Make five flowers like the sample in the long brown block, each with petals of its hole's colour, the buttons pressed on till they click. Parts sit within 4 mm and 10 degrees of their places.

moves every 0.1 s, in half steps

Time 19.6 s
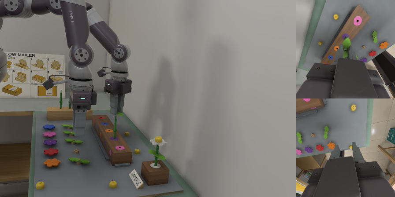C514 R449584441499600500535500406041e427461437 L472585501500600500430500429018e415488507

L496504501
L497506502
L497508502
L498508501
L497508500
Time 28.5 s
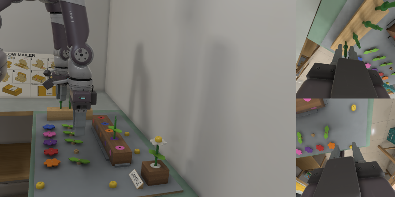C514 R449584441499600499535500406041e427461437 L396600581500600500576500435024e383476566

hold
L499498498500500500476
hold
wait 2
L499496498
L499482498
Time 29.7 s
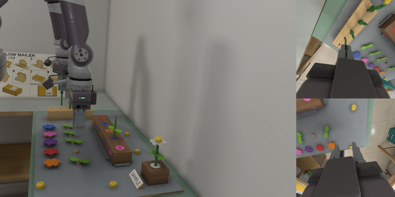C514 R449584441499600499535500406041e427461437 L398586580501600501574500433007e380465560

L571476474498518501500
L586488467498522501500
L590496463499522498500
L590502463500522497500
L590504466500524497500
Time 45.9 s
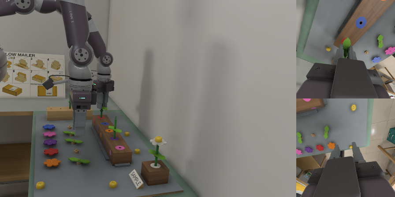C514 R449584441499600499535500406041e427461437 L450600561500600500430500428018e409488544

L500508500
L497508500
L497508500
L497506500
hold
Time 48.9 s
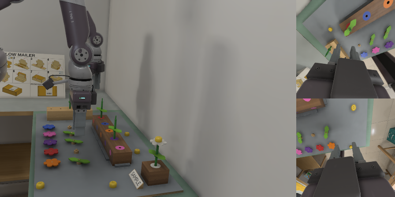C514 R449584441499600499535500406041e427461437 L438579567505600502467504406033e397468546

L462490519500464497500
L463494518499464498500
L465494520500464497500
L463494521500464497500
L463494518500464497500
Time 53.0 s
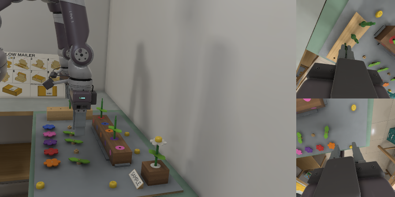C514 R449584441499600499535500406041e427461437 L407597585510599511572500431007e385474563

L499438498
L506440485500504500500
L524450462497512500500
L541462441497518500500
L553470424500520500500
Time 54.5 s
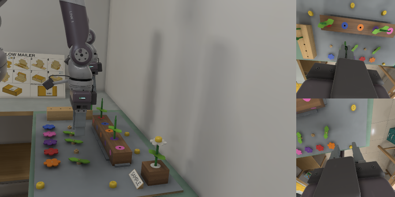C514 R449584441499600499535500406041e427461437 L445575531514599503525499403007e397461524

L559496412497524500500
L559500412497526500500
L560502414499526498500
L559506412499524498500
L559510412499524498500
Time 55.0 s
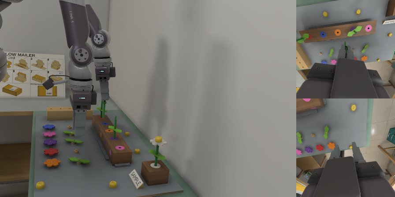C514 R449584441499600499535500406041e427461437 L462575507513599499503499400007e405469511

L558514415500526497500
L555520417500524497500
L553530421499522498500
L546540432499520498500
L534546449500516497500
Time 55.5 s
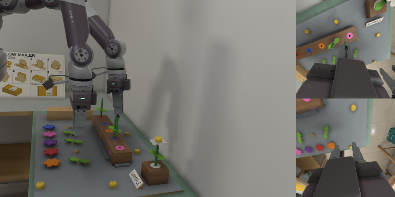C514 R449584441499600500535500406041e427461437 L477582485513599497481500402007e413486499

L520544467500510497500
L509534486499504498500
L500520497
L498508501
hold
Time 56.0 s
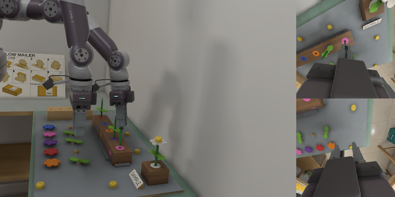C514 R449584441499600500535500406041e427461437 L480590480514599497477500403007e415496497

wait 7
L497498502
hold
hold
hold
hold
L497502502
L497504502
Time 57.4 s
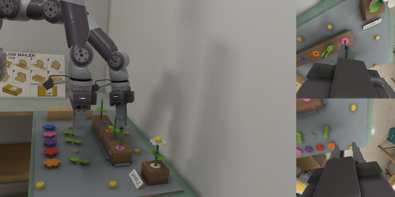C514 R449584441499600500535500406041e427461437 L480590481514599497477500403007e415496497

L498506501
L498508501
L497508500
L497506500
L497508502
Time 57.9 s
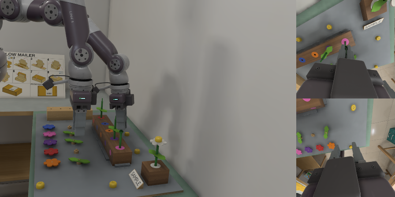C514 R449584441499600500535500406041e427461437 L480593481514599497477500403007e416498497

L497508502
L497508502
L496508501
L496508501
L498508501
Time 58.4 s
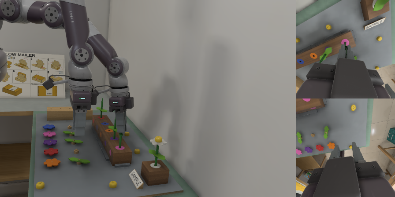C514 R449584441499600500535500406041e427461437 L480596481514599497477500403007e416500497

L498508501
L497508502
L497506502
L496506501
L496508501
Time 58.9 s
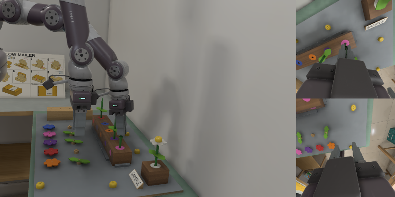C514 R449584441499600500535500406041e427461437 L480598481514599497477500403007e416503497

L498506501
L498502501
hold
hold
L496498501500500500515
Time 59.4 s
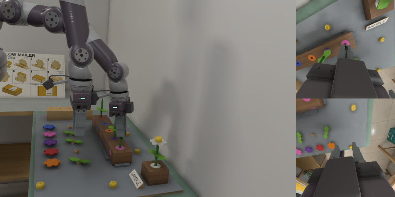C514 R449584441499600500535500406041e427461437 L481599481514599497477500403007e416504497

hold
hold
L498496501
L498494501
L497480502
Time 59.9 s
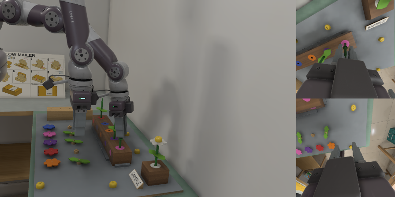C514 R449584441499600500535500406041e427461437 L480599481514599497477500403022e416504497

L497460502
L496440501
L490432500
L463452501501498502500
L433480501501498504500
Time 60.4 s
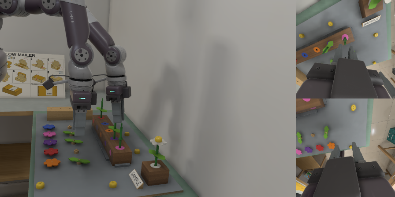C514 R449584441499600500535500406041e427461437 L475585480513599497477500403022e413490497

L410504501500498507500
L397522501500496507500
L392532500500496507500
L394536500502498509500
L396540502502498509500
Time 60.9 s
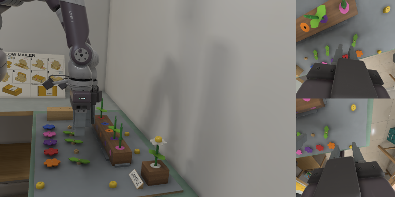C514 R449584441499600500535500406041e427461437 L448593480507600498480500402022e406479494

L397544501500496507500
Re499500498 L400548501500496507500e494506479
L403550501502498506500
L412554500502498506500
L424552500501498504500
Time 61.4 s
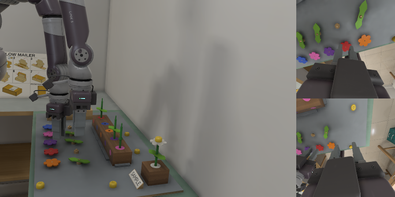C514 R449584441499600500535500406041e427461437 L422608480502600500483500401022e404482488

L450542501501498504500
L474530502
L488514501
L496504501
hold
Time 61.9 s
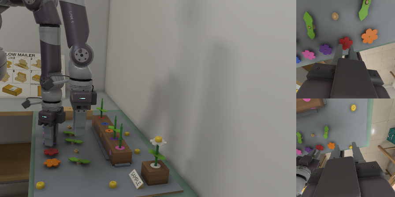C514 R449584441499600500535500406041e427461437 L417614480500600500484500401022e404488486

hold
L498508501500500500540
L498518501500500500540
L500526500499500498535
L498530501
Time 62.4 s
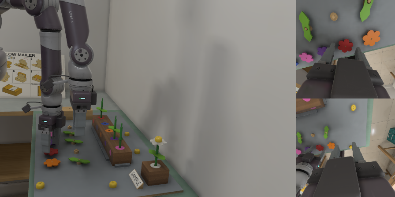C514 R449584441499600500535500406041e426461437 L418618480500600500484500401065e405492486

L498526501
L498520501
L497512500
L496502501
hold
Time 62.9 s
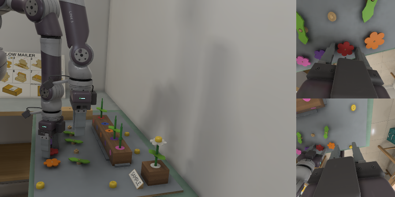C514 R449584441499600500535500406041e426461437 L417622480500600500484500401065e406496485

L498498501
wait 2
L498498501500500500460
L498498501500500500460
L498498501500500500460
L497498502500500500490
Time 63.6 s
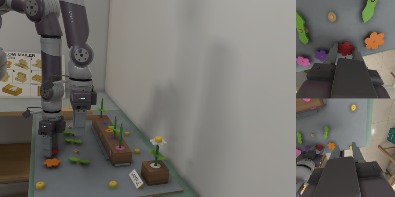C514 R449584441499600500535500406041e426461437 L418622480500600500484500401048e406496485

L497488502500500500490
L500472503500500500490
L505452519
L515434546
L525428569
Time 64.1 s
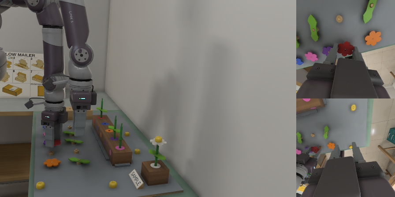C514 R449584441499600500535500406041e427461437 L420612485501600500483500401048e406487490

L531436580
L534444587
L535450592
L535454594
L537458595
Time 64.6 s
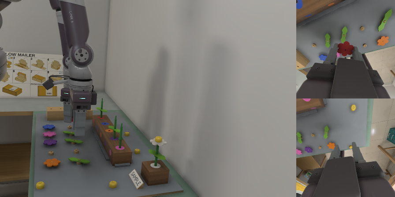C514 R449584441499600500535500406041e427461437 L429597509500600499484499401048e406474511

L536460596
L537462598
L538466599
L538468599
L538472599
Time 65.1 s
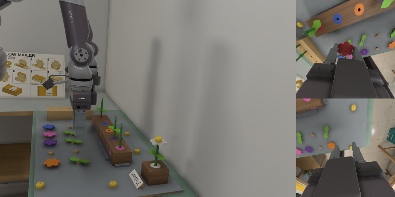C514 R449584441499600500535500406041e426461437 L440587535500600499484499401048e404470529

L538476599
L537482595
L533490586
L523500563
L514510537
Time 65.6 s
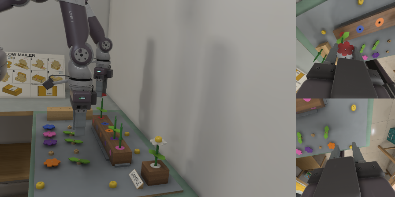C514 R449584441499600499535500406041e426461437 L449584559500600500483500401048e405476541

L506510518
hold
L497500500
hold
hold
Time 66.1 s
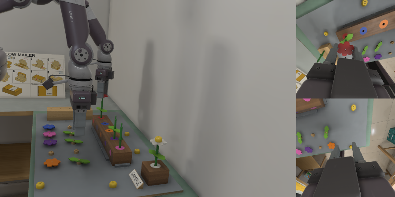C514 R449584441499600499535500406041e426461437 L450586561500600500484500401048e405478543

hold
hold
L499498498
L500498497
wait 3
L497500500
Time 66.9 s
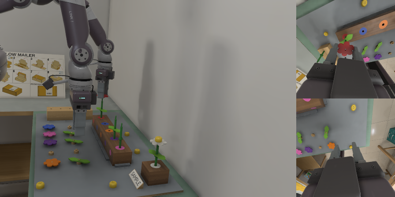C514 R449584441499600499535500406041e426461437 L450586561500600500484500401048e405478542

L497502500
L497504500
L498506501
L500508500
L499508498
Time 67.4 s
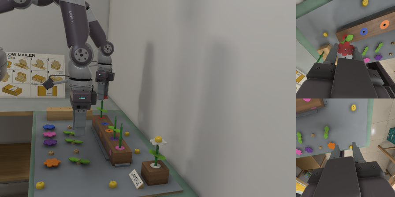C514 R449584441499600499535500406041e426461437 L450588561500600500484500401048e406479543

L499506498
L497506500
L497508500
L497508500
L497508500
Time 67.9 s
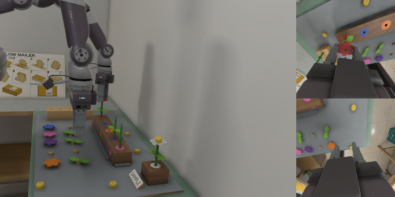C514 R449584441499600499535500406041e426461437 L450590561500600500484500401048e407481543

L497508500
L499506498
hold
L497498500
hold
hold
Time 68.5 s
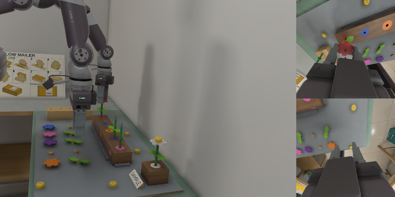C514 R449584441499600499535500406041e426461437 L450592561500600500484500401048e407482543

L499498498500500500515
hold
hold
L498498501
L498488501
L497472500
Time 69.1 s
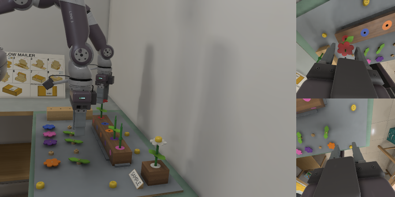C514 R449584441499600499535500406041e426461437 L451591561500600500484500401063e407482543

L505462494500498497500
L520458487502494496500
L541476478502488493500
L563514467503480488500
L572544460502478483500
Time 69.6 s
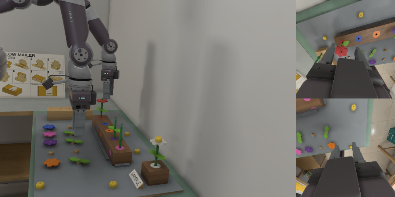C514 R449584441499600499535500406041e426461437 L460585556506600502493503400063e408480539

L572556460501480484500
L569564462499480483500
L566568465499480483500
L560568467498482484500
L551564471497486487500
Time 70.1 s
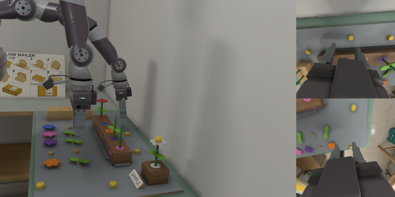C514 R449584441499600499535500406041e426461437 L479603546519598504512502401063e416501532

L537556479499488488500
L522538486498492491500
L510520493
L502508499
hold
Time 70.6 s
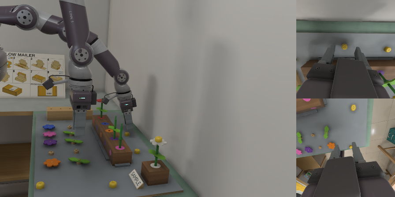C514 R449584441499600499535500406041e426461437 L485613542523597504519500402063e417513530

hold
hold
hold
L498508501500500500476
L498520501
L497528500
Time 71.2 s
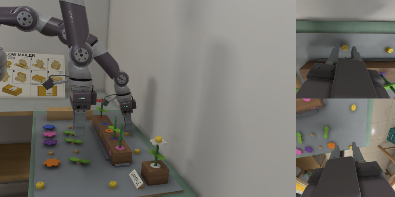C514 R449584441499600499535500406041e426461437 L485615542523597504518500402039e417516530

L496532501
L496530501
L497524500
L497512500
hold
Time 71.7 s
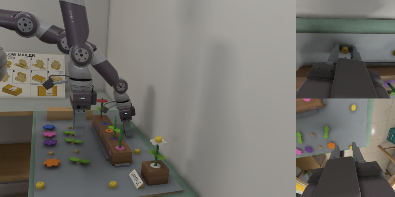C514 R449584441499600499535500406041e426461437 L485623542523597504518500402039e416525530

hold
hold
hold
L497498500500500497461
hold
L497498500500500500500
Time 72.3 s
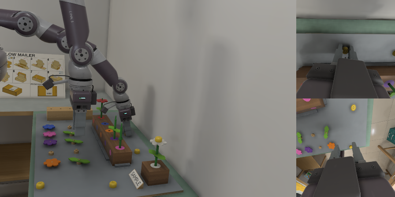C514 R449584441499600499535500406041e426461437 L485622542525597505518500402022e417524530

hold
L497488500
L498472501
L492446503
L482420509500498500500
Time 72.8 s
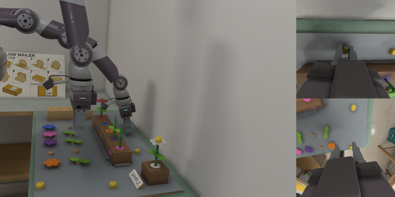C514 R449584441499600499535500406041e426461437 L485617543525597505518500402022e417517530

L469406516498494501500
L456408521500492503500
L445416530500490503500
L435422537498488501500
L428434540498488501500
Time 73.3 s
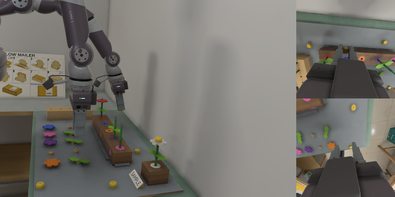C514 R449584441499600500535500406041e426461437 L472593550525597506526499404022e411487534

L422442542501488502500
L422454542501486502500
L431470538500488503500
L448486530500492503500
L465498520501494502500
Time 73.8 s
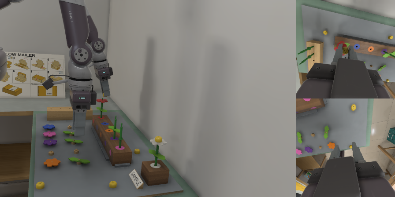C514 R449584441499600499535500406041e426461437 L454583560523597508536499407022e401472540

L482504509
hold
hold
L497498500
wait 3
L499500498
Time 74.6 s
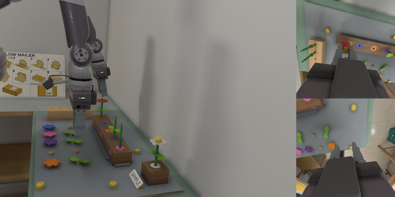C514 R449584441499600499535500406041e426461437 L452584561523597509538500407022e400471541

L499502498
L497504500
L497508500
L497508500
L497508500
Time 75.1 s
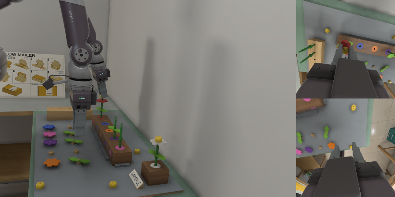C514 R449584441499600499535500406041e426461437 L452586561523597509538500407022e401473541

L500508500
L500510500
L497508500
hold
hold
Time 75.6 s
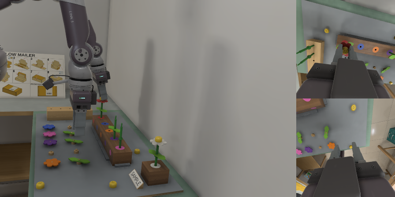C514 R449584441499600499535500406041e426461437 L452588561523597509538500407022e402475541

hold
L497504500
L496510498
L495514496
L493518498
L494520499
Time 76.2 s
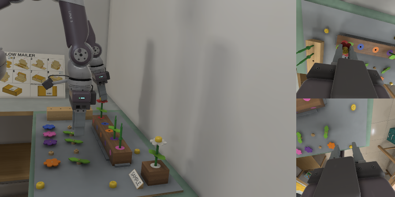C514 R449584441499600500535500406041e427461437 L452588561524597510538500407022e402475541

L494522499
hold
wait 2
L494512499
L496504501
L498500501
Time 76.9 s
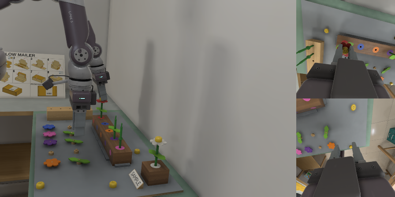C514 R449584441499600500535500406041e427461437 L452589561523597510538500407022e402475541

L497496500
hold
L497496500
hold
hold
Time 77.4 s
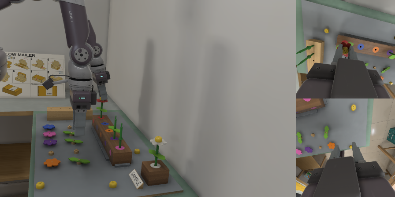C514 R449584441499600499535500406041e426461437 L452588561523597509538500407022e402475541

L499498498500500500515
hold
L497498500
hold
L497496500
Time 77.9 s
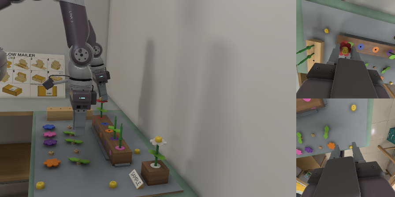C514 R449584441499600499535500406041e426461437 L452588561523597509538500407037e402475541

L497482500
L492466503500498500500
L471458522498492504500
L446456541496484511500
L429464555493478513500
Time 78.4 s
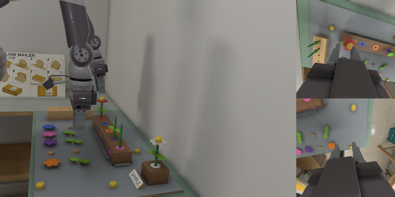C514 R449584441499600500535500406041e426461437 L446580566519598509543500410037e397468543

L420478564491476514500
L414488568492474516500
L414496566492474516500
L423504557491476514500
L432510549491480512500
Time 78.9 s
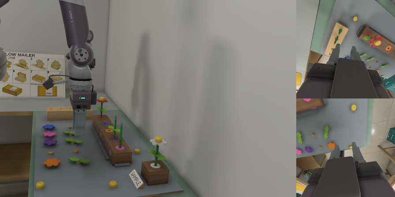C514 R449584441499600499535500406041e426461437 L424577583504600503563499422037e388465555

L453512534496486508500
L472512519498492504500
L488508507
L496502501
L499498498501500502500
